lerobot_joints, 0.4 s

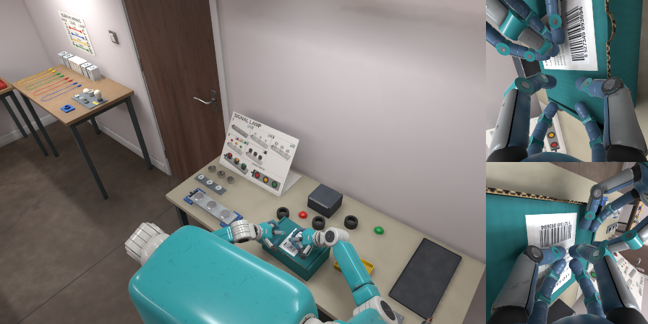R joints 44 19 -46 76 81 -56 -6, 482 32 96, 3 77 -63, 72 42 56, 11, tips 0 -11 122, 12 0 123, 0 13 123, -11 0 123. L joints 17 22 -38 115 7 -66 73, 471 102 101, 70 -31 -64, -71 -45 -54, 37, tips 0 24 122, 27 0 123, 0 -26 123, -24 0 122. Torso joints 517. Base. Camera -286 -325 1237, 61 46 -65, 55 -83 -7
{"right_j1.pos": 44.2, "right_j2.pos": 19.0, "right_j3.pos": -45.8, "right_j4.pos": 75.9, "right_j5.pos": 80.5, "right_j6.pos": -56.3, "right_j7.pos": -6.0, "right_grip.pos": 9, "right_thumb_x.pos": 0.0, "right_thumb_y.pos": -11.3, "right_thumb_z.pos": 122.2, "right_index_x.pos": 12.3, "right_index_y.pos": 0.0, "right_index_z.pos": 123.0, "right_middle_x.pos": 0.0, "right_middle_y.pos": 13.1, "right_middle_z.pos": 123.2, "right_ring_x.pos": -10.8, "right_ring_y.pos": 0.0, "right_ring_z.pos": 122.6, "left_j1.pos": 17.1, "left_j2.pos": 22.3, "left_j3.pos": -37.9, "left_j4.pos": 114.8, "left_j5.pos": 7.3, "left_j6.pos": -66.2, "left_j7.pos": 72.6, "left_grip.pos": 29, "left_thumb_x.pos": 0.0, "left_thumb_y.pos": 24.0, "left_thumb_z.pos": 122.4, "left_index_x.pos": 26.6, "left_index_y.pos": 0.0, "left_index_z.pos": 123.3, "left_middle_x.pos": 0.0, "left_middle_y.pos": -26.4, "left_middle_z.pos": 123.1, "left_ring_x.pos": -24.4, "left_ring_y.pos": 0.0, "left_ring_z.pos": 122.3, "t1.pos": 517.0, "forward.pos": 0.0, "left.pos": 0.0, "turn_left.pos": 0.0}

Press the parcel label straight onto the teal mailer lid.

{"right_j1.pos": 41.5, "right_j2.pos": 19.6, "right_j3.pos": -47.4, "right_j4.pos": 79.9, "right_j5.pos": 78.1, "right_j6.pos": -55.9, "right_j7.pos": -2.6, "right_grip.pos": 17, "right_thumb_x.pos": 0.0, "right_thumb_y.pos": -21.1, "right_thumb_z.pos": 126.0, "right_index_x.pos": 12.4, "right_index_y.pos": 0.0, "right_index_z.pos": 123.0, "right_middle_x.pos": 0.0, "right_middle_y.pos": 12.6, "right_middle_z.pos": 123.2, "right_ring_x.pos": -25.4, "right_ring_y.pos": 0.0, "right_ring_z.pos": 127.6, "left_j1.pos": 17.0, "left_j2.pos": 22.2, "left_j3.pos": -38.0, "left_j4.pos": 114.1, "left_j5.pos": 7.2, "left_j6.pos": -65.9, "left_j7.pos": 72.6, "left_grip.pos": 36, "left_thumb_x.pos": 0.0, "left_thumb_y.pos": 31.5, "left_thumb_z.pos": 124.4, "left_index_x.pos": 26.4, "left_index_y.pos": 0.0, "left_index_z.pos": 123.5, "left_middle_x.pos": 0.0, "left_middle_y.pos": -26.5, "left_middle_z.pos": 123.0, "left_ring_x.pos": -30.9, "left_ring_y.pos": 0.0, "left_ring_z.pos": 124.3, "t1.pos": 516.3, "forward.pos": -0.1, "left.pos": 0.0, "turn_left.pos": 0.0}
